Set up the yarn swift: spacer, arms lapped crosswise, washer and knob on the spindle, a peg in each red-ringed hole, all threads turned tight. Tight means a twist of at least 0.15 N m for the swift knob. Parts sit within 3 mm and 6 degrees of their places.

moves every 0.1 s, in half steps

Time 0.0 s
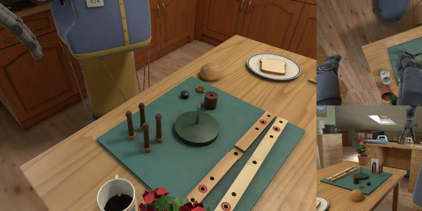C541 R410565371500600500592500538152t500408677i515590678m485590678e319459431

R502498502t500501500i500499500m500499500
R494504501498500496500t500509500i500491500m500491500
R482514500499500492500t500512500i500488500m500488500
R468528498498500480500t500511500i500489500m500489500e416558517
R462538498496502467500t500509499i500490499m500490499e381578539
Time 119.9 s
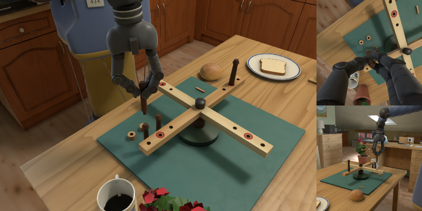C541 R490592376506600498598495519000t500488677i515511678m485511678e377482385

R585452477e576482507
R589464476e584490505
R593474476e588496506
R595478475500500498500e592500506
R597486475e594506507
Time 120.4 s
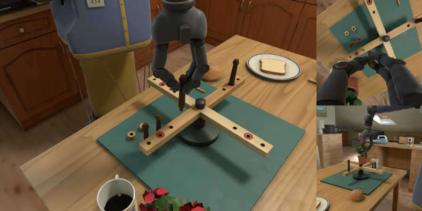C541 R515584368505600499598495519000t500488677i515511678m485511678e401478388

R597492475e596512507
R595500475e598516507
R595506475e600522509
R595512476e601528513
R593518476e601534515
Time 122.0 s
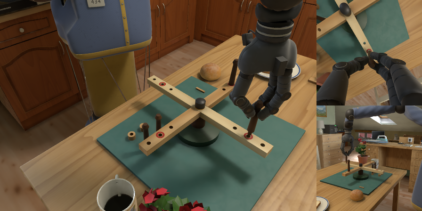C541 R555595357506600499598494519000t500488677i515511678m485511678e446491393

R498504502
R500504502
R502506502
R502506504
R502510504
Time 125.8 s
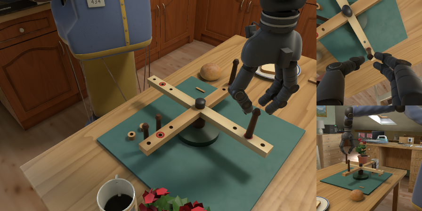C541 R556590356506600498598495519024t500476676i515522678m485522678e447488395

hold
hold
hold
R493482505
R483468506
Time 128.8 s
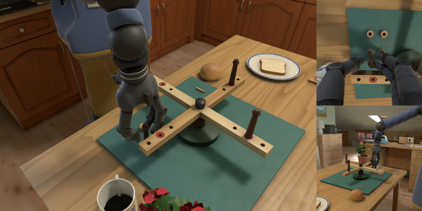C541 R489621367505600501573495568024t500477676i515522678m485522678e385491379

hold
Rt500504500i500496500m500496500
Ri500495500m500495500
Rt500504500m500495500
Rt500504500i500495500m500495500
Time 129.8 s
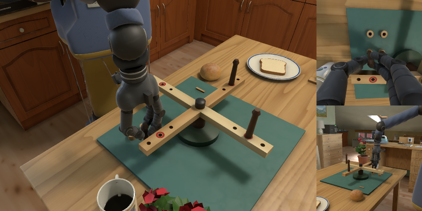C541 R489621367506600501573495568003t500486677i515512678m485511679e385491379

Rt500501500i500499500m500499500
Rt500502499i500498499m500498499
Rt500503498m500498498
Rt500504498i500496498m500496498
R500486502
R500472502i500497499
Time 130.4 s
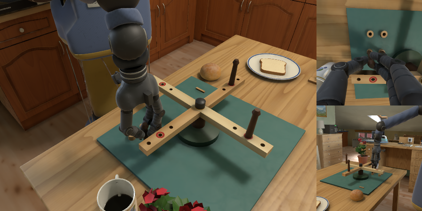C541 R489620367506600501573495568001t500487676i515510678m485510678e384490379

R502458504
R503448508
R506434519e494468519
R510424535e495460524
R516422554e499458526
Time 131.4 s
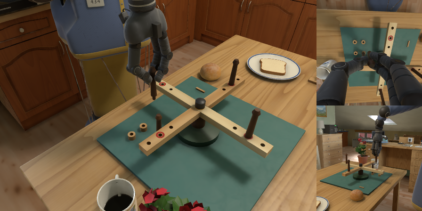C541 R495591392506600501573495568001t500487676i515510678m485510678e385473390

R527482596e529484511
R526494593e532492506
R521512579e530504497
R515524560504500500500e527512491
R508528535
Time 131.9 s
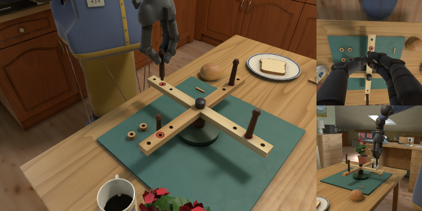C541 R501592414505600502573495568001t500487676i515510678m485510678e394470392

R504524515
R502512504
R502502502
hold
hold
R500500502
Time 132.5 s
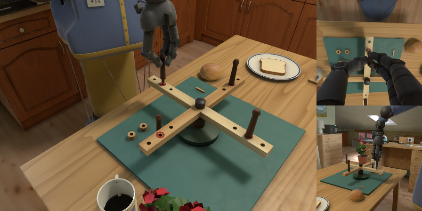C541 R502595415505600503573494568001t500487676i515510678m485510678e396472391

R498502500
R498506500
R500508502
R502508504
R502506504
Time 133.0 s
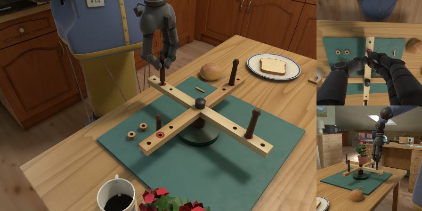C541 R501597415505600503573494568001t500487676i515510678m485510678e396474390

R500508502
R500512502
hold
hold
hold
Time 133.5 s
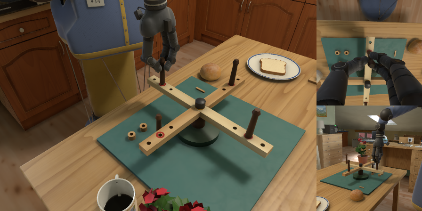C541 R501599415505600503573494568001t500487676i515510678m485510678e396475389

R502502504498500500500
R502504502
R502506502
R502506504498500502500
R502508504
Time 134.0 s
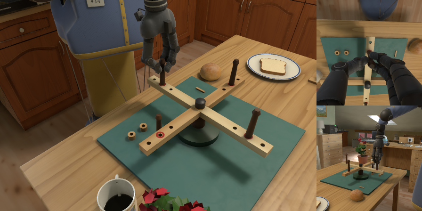C541 R501601415505600502573495568000t500487676i515510678m485510678e398475389

R502510504
R500508502
R500504502
R502502502
hold
R502502502
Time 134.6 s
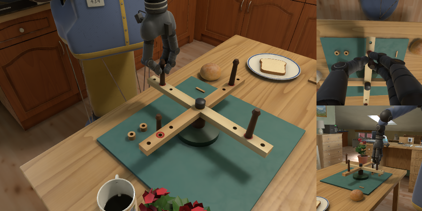C541 R501602415505600501573495568000t500487676i515509677m485509677e398476389

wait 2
Rt500499500i500502500m500501500
Rt500494501i500508501m500508501
Rt500490501i500512501m500512501
Rt500491501i500512501m500512501
Rt500494500i500508500m500508500
Ri500503500m500503500
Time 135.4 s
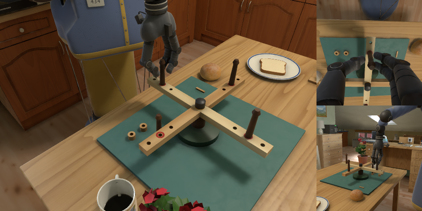C541 R501603415505600501573496568022t500477677i515521678m485521678e399476388

hold
hold
R502494502
R502490504
R502482504e493490507
R502476504
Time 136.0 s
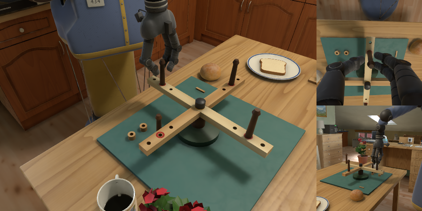C541 R501601415505600501573495568023t500476677i515522678m485522678e398475389

R502466502
R502460502
R500460502
R502466502
R502480502
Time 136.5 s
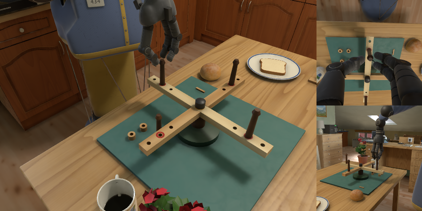C541 R501591415505600501573495568023t500476677i515522678m485522678e395470393

hold
hold
hold
hold
R500482498e491492505
R499468490e483486510
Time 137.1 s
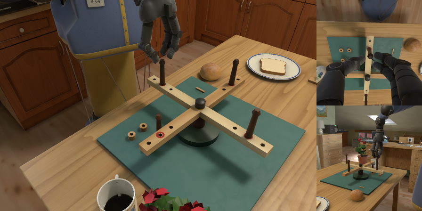C541 R501588414505600501573496568023t500476677i515522678m485522678e394469393

R496474463e478496502
R493494435500500500500e477510491
R492516411e480522482
R491536400e487532474
R491552402e491540469
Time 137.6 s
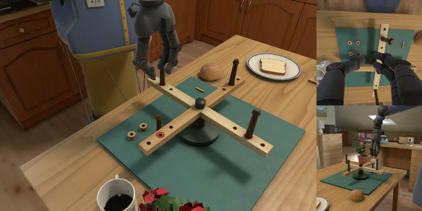C541 R499592393505600502573495568023t500476677i515522678m485522678e390472391

R492560411e496544467
R493566423e499544470
R495566439e503542472
R496554465e505536476
R500536486e504524484
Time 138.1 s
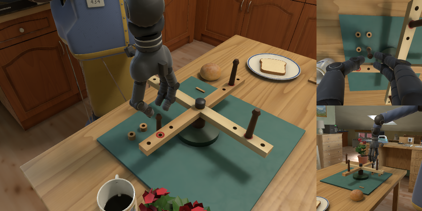C541 R497609376505600502573495568023t500476677i515522678m485522678e390483384

R502518498e501512492
R502504502
hold
hold
R504514504
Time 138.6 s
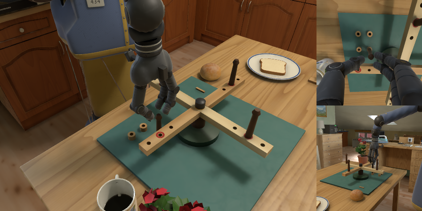C541 R497610375505600501573495568023t500476677i515522678m485522678e391484383

R506530505
R504540504
R502542502
R500532502
R500518502
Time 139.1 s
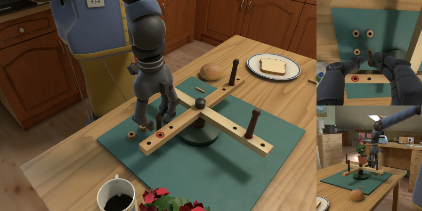C541 R498621376505600502573495568023t500476677i515522678m485522678e393490379

R502506504
R502500504
hold
hold
Rt500505500i500495500m500495500
hold
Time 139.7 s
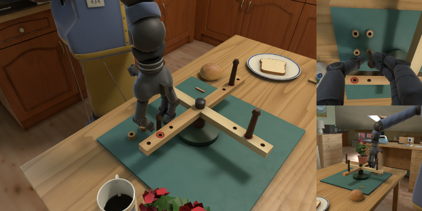C541 R498621376505600501573495568019t500479677i515520678m485520678e393491379

Rt500505500i500495500m500495500
Rt500505500i500495500m500495500
Rt500505500i500495500m500495500
Rt500505500i500495500m500495500
Rt500505500i500494500m500494500
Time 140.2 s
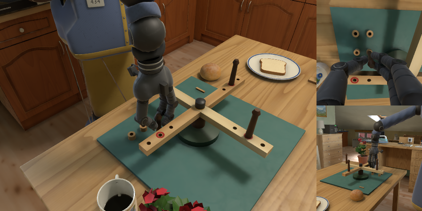C541 R498621376505600501573495568005t500486677i515513678m485513678e393491379

Rt500505500i500494500m500494500
Rt500501500i500499500m500499500
Rt500503498i500498498m500498498
R500492502
R502480502t500504499i500496499m500496499e495488506
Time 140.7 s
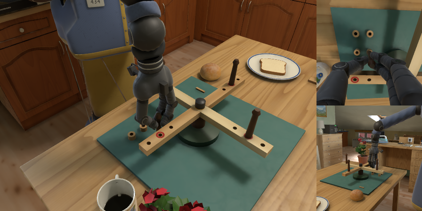C541 R498620376505600501573495568001t500488676i515512678m485511678e393491379

R502464502t500504499i500496499e493480509
R502450502e491478511
R500436496500500500500e486472517
R501418488e485462523
R503410474e489462523
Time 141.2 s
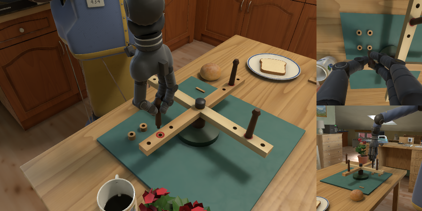C541 R498604373506600501573495568000t500488677i515511678m485510678e390482384

R505414456e496468522
R504438444e504480515
R505468440502500500500e512494503
R505494452
R503512474
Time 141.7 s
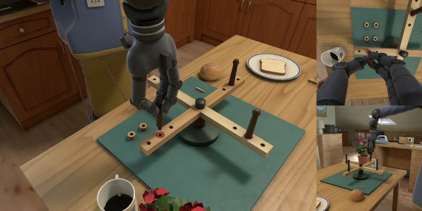C541 R499594359506600503573494568000t500488677i515511678m485510678e391477387

R501512492
R500504502
hold
hold
hold
R502500500
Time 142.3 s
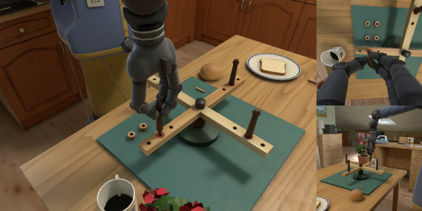C541 R499595359506600502573494568000t500488677i515511678m485510678e391478386

R504502500
R502504500
R502504502
R502504504
R502506504
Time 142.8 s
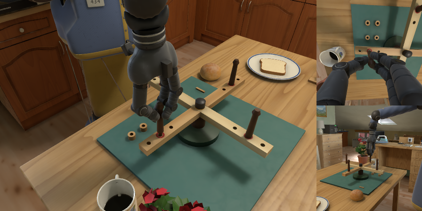C541 R499597359506600502573494568000t500488677i515511678m485510678e392479386

R500510502
R500510502
R500508502
hold
hold
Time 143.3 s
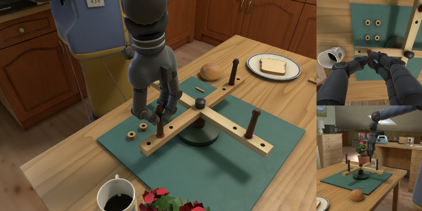C541 R499599358506600502573494568000t500488677i515511678m485510678e392481385

R502498502
hold
R502500502498500500500
R500502504
R500504504
R502506502498500500500
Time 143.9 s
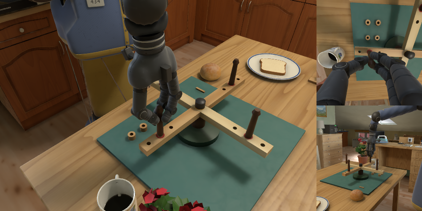C541 R499600359506600502573494568000t500488677i515511678m485510678e391481385

R502508502
R500508504
R500508504
hold
R502502502
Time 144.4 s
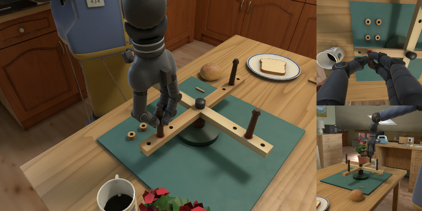C541 R499601359506600501573495568000t500488677i515511678m485509678e391482384

R502502502
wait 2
Rt500503499i500498499m500499499
Rt500497500i500503500m500505500
Rt500491500i500509500m500511500
Rt500489500i500511500m500512500
Rt500491500i500510500m500511500
Rm500505500
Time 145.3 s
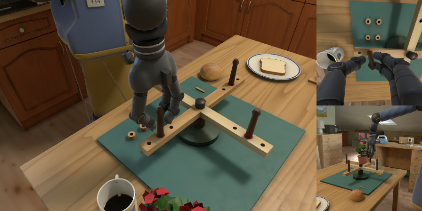C541 R499602358506600501573495568020t500478677i515520678m485520678e392482384

Ri500502500
hold
R502496502
R502492504
R504486504
R502480504
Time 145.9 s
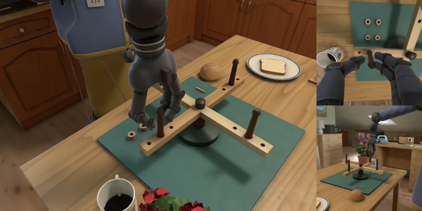C541 R499601359506600501573495568024t500476677i515523678m485522678e391481384

R502472502
R502462502e503482512
R502458502
R502460502
R502474502
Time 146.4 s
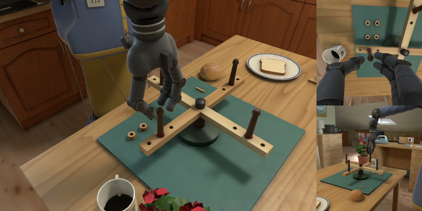C541 R499592359506600501573495568024t500476677i515523678m485522678e391477388

R502488502
hold
R500496504
R500496504
hold
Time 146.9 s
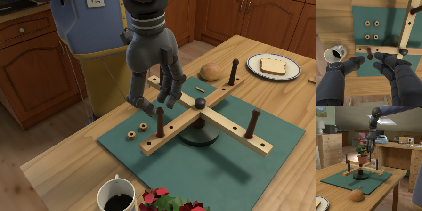C541 R499590359506600501573495568024t500476677i515523678m485522678e391476388

R502496504t500495500i500504500m500504500
R509482509t500487500i500512500m500513500
R516462516i500512500
R527438527i500509500e520470522
R534420536e527462529
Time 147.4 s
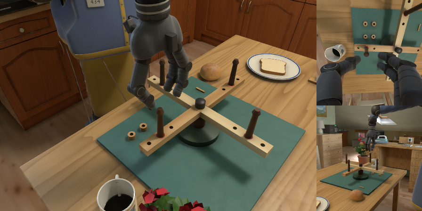C541 R502583362506600501573495568047t500464677i515534678m485534678e393472391

R538416536e529462531
R533426532
R525444525
R516462516
R509480509
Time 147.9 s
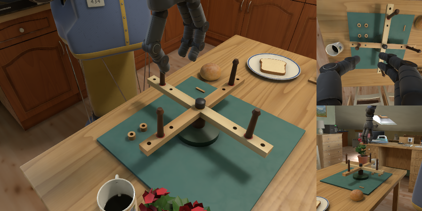C541 R510566369506600501573495568049t500463677i515535678m485535678e398464398

hold
hold
hold
hold
hold
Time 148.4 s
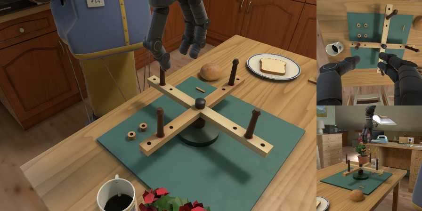C541 R510565369506600501573495568049t500463677i515535678m485535678e398463398

hold
hold
hold
hold
hold
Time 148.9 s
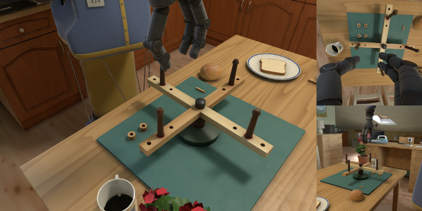C541 R510565369506600501573495568049t500463677i515535678m485535678e398463398

done
